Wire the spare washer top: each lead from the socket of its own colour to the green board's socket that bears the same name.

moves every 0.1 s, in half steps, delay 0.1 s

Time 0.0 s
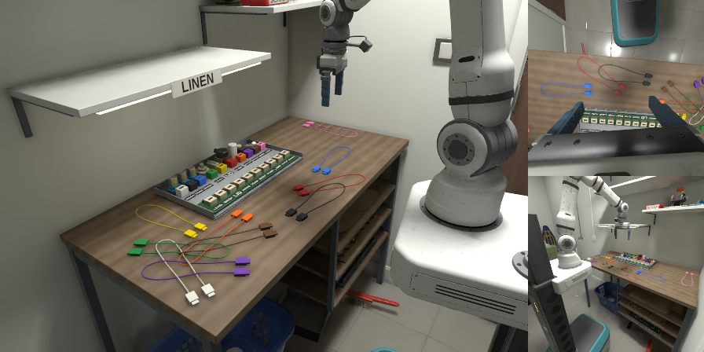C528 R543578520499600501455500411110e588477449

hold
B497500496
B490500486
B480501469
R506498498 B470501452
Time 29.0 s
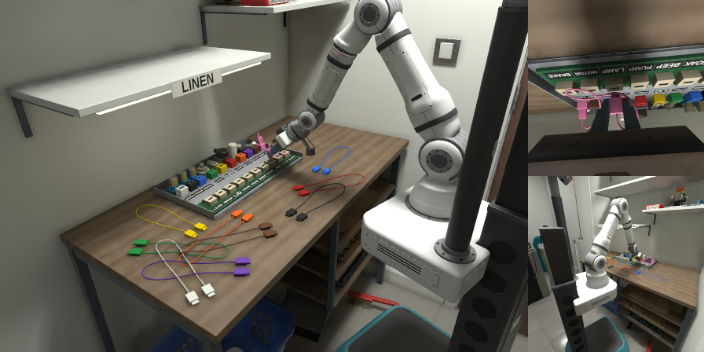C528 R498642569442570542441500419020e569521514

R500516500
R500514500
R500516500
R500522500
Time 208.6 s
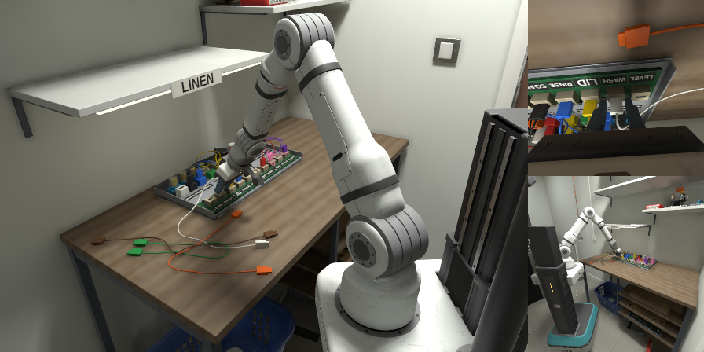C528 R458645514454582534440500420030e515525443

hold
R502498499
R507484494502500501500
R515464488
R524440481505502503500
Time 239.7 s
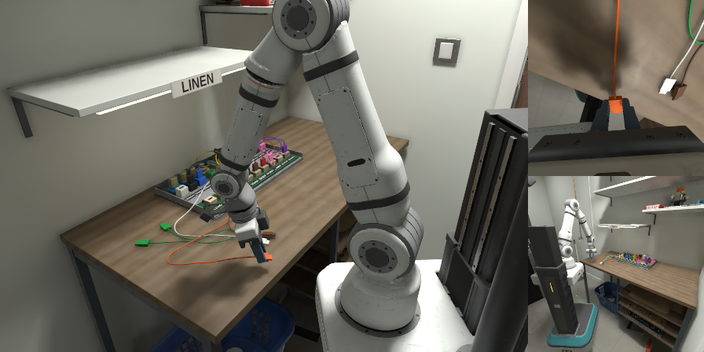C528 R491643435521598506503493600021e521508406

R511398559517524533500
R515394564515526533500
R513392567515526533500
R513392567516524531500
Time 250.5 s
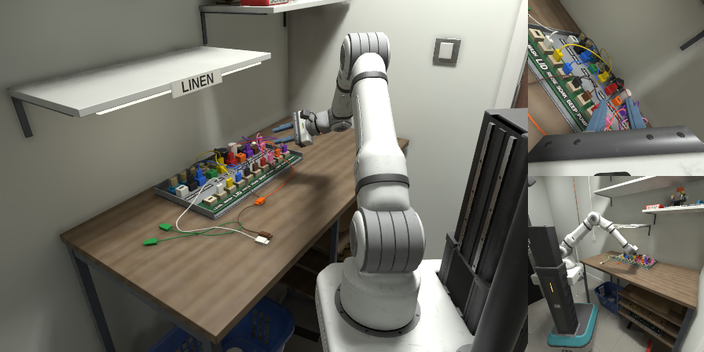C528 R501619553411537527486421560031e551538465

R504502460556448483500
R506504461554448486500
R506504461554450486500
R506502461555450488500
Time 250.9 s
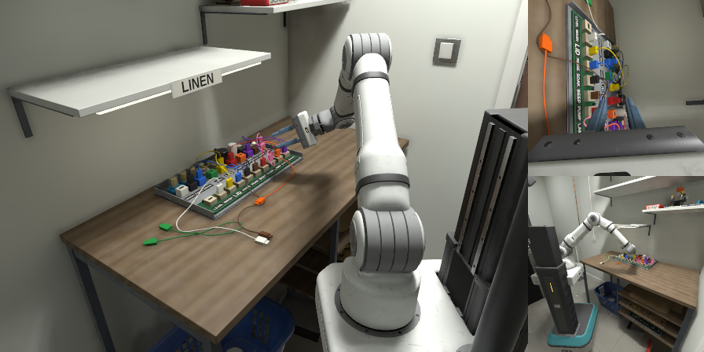C528 R502619544409541509461409513031e552538466

R506502461555448488500
R508504461553448488500
R508504461553448488500
R506504461555448488500
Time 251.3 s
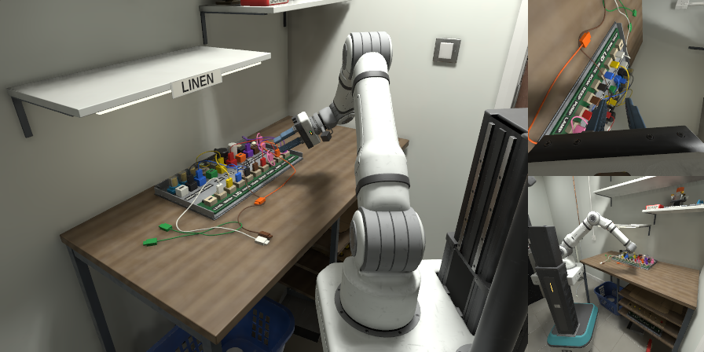C528 R504620537412548494456416467031e552537465

R506504461555448488500
R506504459553446488500
R507504457549444489500
R505506457547442490500
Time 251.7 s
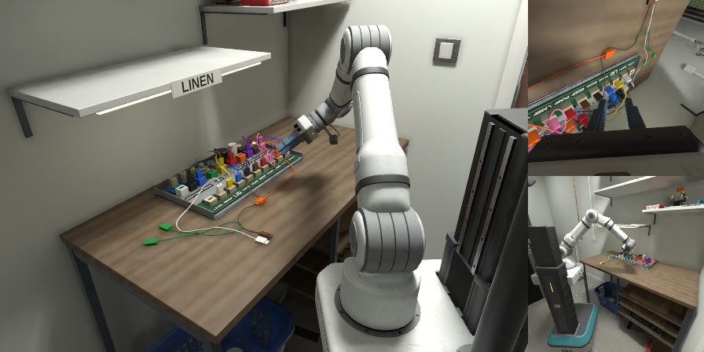C528 R505621527424562482476447419031e549532460

R501506458547440492500
R497504457544438493500
R491504457540438494500
R482506461536436497500
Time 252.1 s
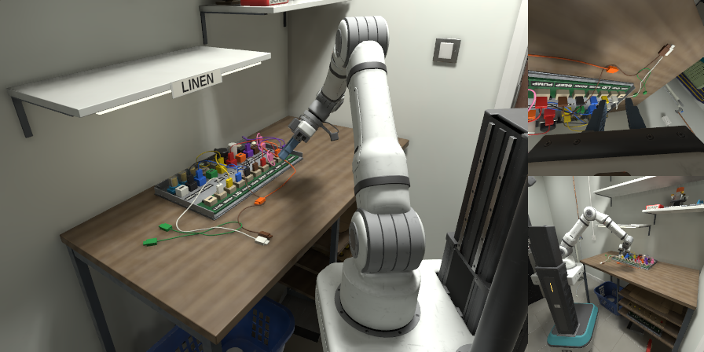C528 R505622518438574474514478403031e545527455

R471508468535432499500
R461512477531430500500
R451524486525432502500
R443542494517438502500
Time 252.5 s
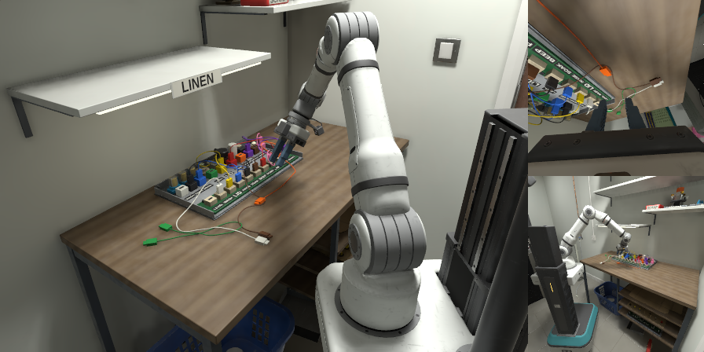C528 R498625511454582466560501420031e537528455

R448562499508454500500
R465578499496476499500
R483574498491492498500
R494560500491500498500
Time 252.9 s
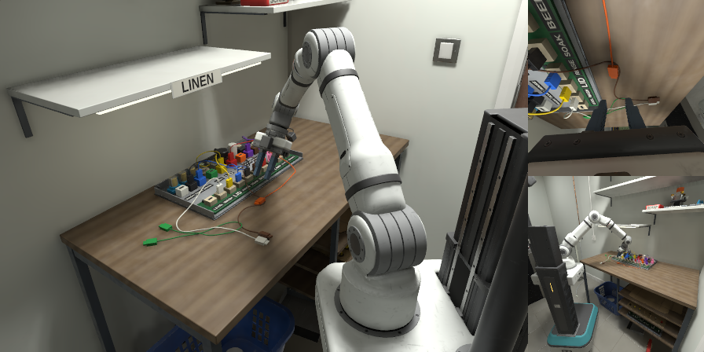C528 R489639511465583456581502441031e529539464

R498536499
R500514500
R502502501500500500500
hold
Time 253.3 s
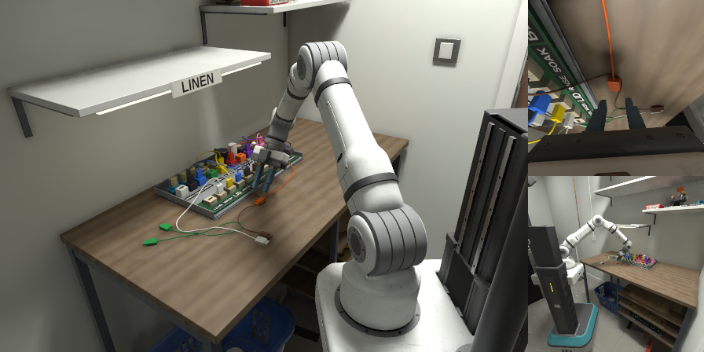C528 R488646511466582454580500440031e528542466

hold
R501518502501502498500
R501538504505502497500
R501546504
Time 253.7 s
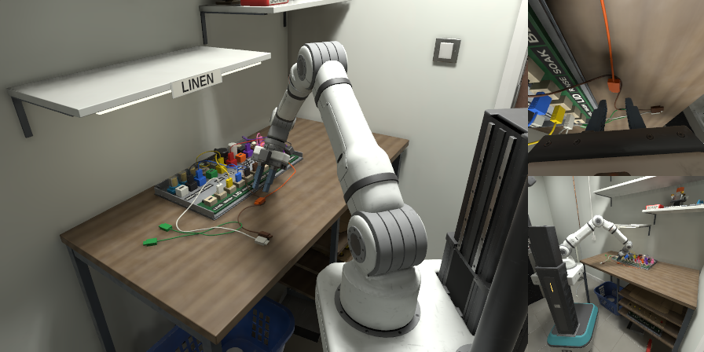C528 R488648511466583455580500440031e527543467

R501538502
R501522502
hold
hold
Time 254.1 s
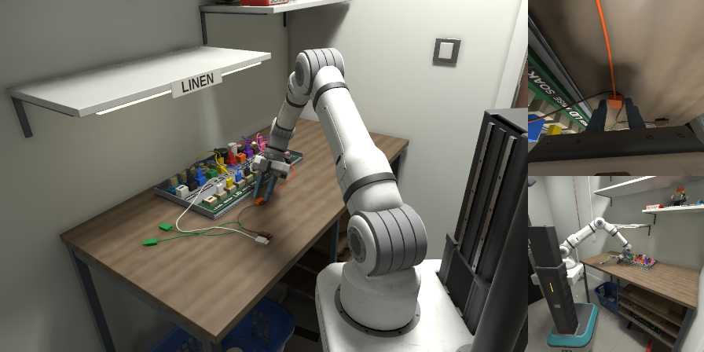C528 R488655512467583456580500440031e527546469

R502498499500500500469
hold
R500500500
hold
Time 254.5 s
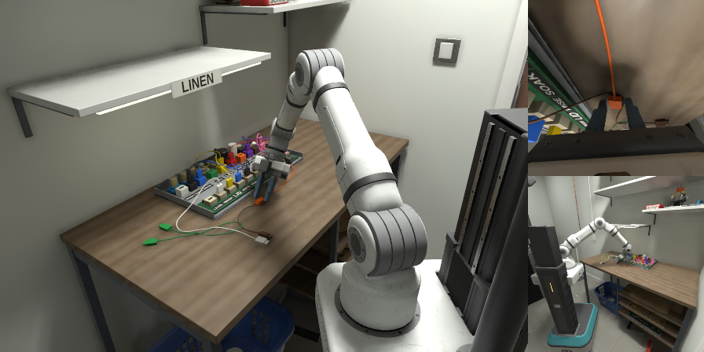C528 R489655512467583456580500440024e527546469

hold
hold
hold
hold
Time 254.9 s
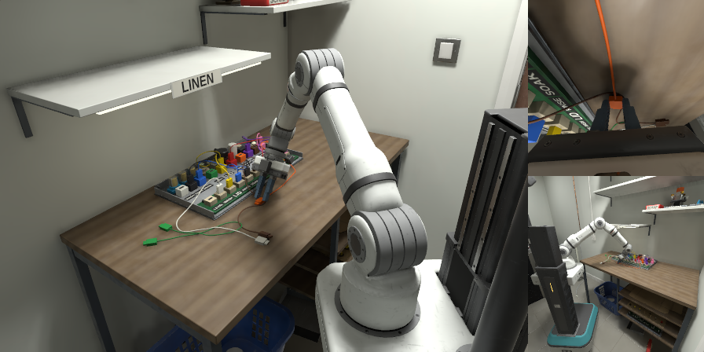C528 R489655512467583456580500440021e527546469

R500478500504500499500
R500454500506500500500
R499430498511500503500
R501414496511500503500
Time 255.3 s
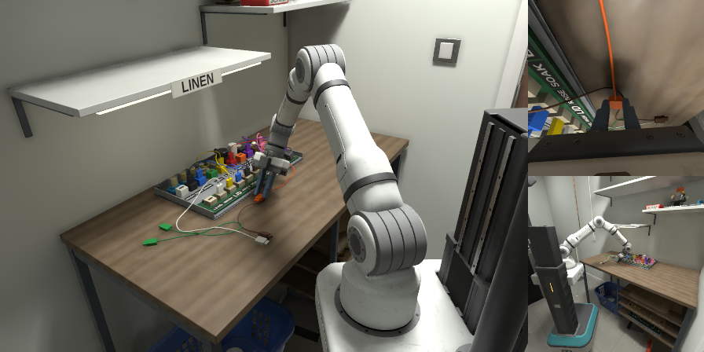C528 R489648512467585459580503440021e528539464

R501398479509504502500
R501398456506512500500
R502418431492532494500
R504444420478552487500
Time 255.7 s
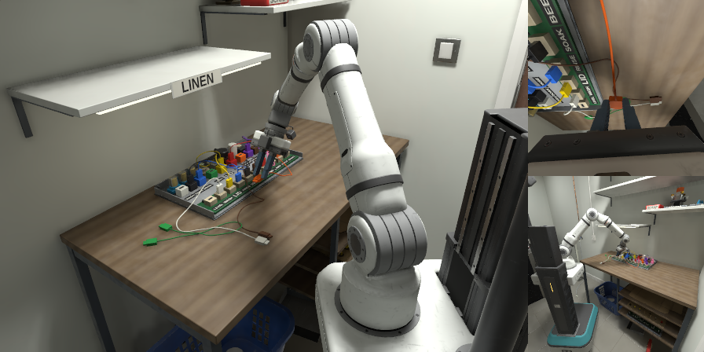C528 R489628505463587467575507435021e532523448

R500464446474564486500
R497472480476568488500
R497482519479570489500
R496490549479570491500
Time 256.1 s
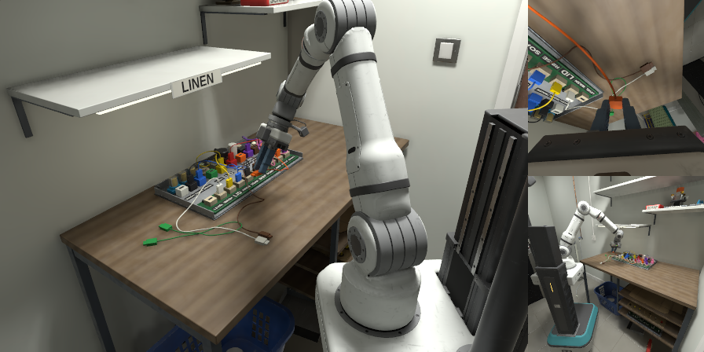C528 R489620496456585471536487408021e535517440

R495496559477570492500
R495496559476570494500
R496496555474570496500
R496496555474570496500
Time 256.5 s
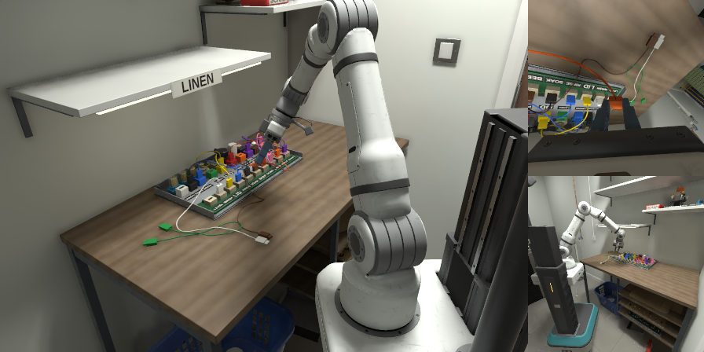C528 R488619507449583480491472405021e536519443

R496498555472568497500
R495496551471568499500
R495498551469568502500
R495498551468568504500
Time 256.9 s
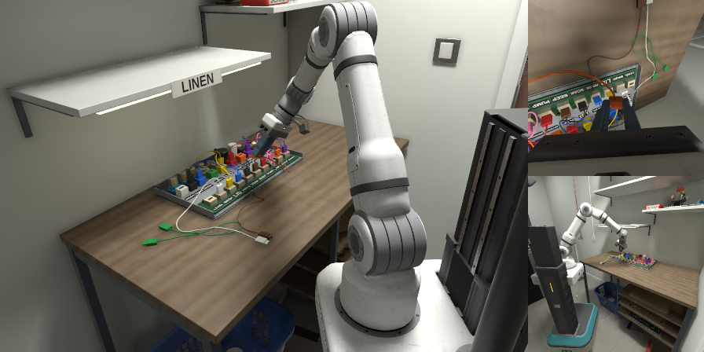C528 R487618520442581492442452434021e537522448

R495498551467566507500
R495496551467566507500
R495496551465566507500
R494498549465564509500
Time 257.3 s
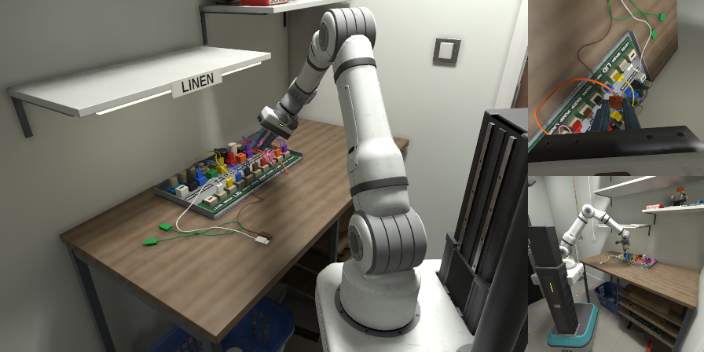C528 R486618530437578501424439476021e537524451

R495500551464564512500
R495498551464564514500
R495498551463562516500
R493498552463560518500
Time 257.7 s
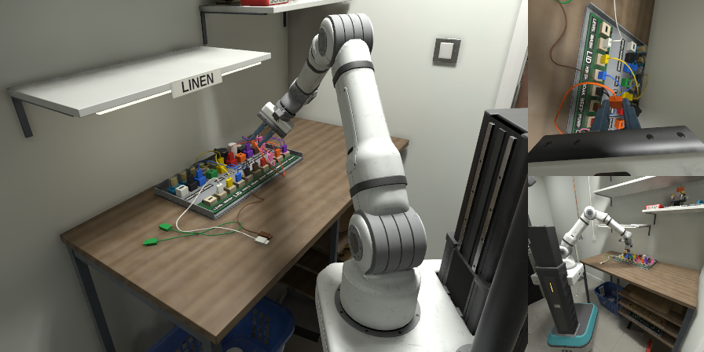C528 R485617542433573513434434536021e538528456

R492498556461560518500
R492498556462560520500
R490498556461560523500
R489498559461558525500
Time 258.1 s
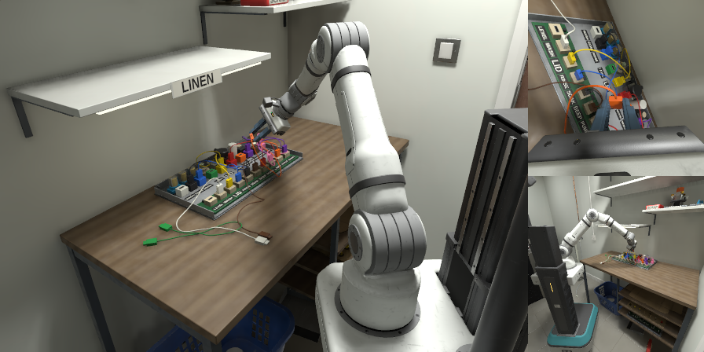C528 R483617554431568523470443576021e537533461

R487500561461558525500
R484500566462556527500
R478502572461556531500
R471510578461554533500
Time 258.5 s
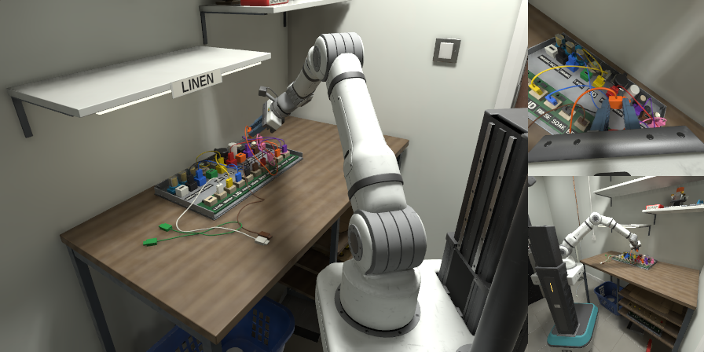C528 R480617568429563533515468593021e535541467

R456530578467546531500
R449552572472534528500
R459572548482518517500
R477580523491506504500
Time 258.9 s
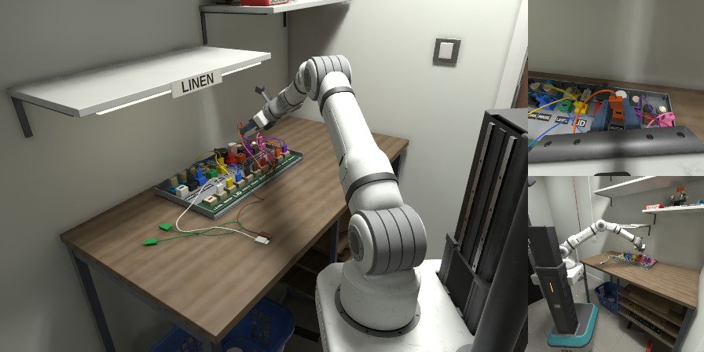C528 R471625583428556540547497588021e530558477

R491566506496502499500
R498548501496500499500
R500526500
hold
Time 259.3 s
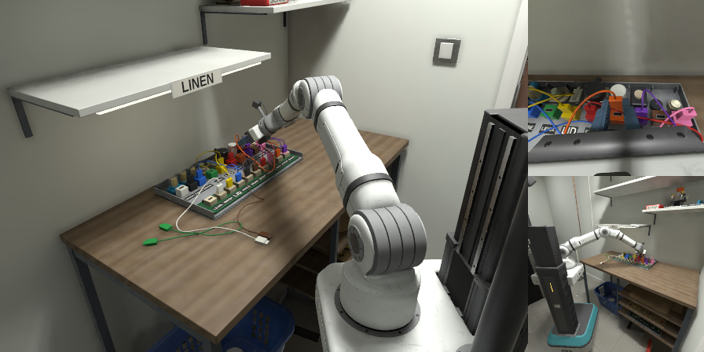C528 R469638585428557538548501588021e529565480

hold
hold
R499506502500502500500
R495510505
